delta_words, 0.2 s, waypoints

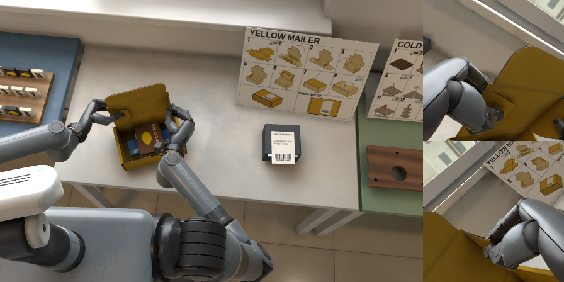R -116 1139 563, -47 22 86, 88 0 48, 0, tips 18 38 123, 24 54 126, 6 53 124, -13 51 121. L -282 1137 558, 88 42 23, 26 0 -97, 2, tips 17 -34 122, 24 -52 124, 6 -52 123, -13 -53 119. Base. Camera 1298, 1 93 37, 100 -1 0

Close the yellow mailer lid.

R right 10 near 4 ccw 5t503518493i499489496m500496498r500496498 L right 3 away 19 cw 9 close 2t504469486i498522488m500511494r500501500 B500500500
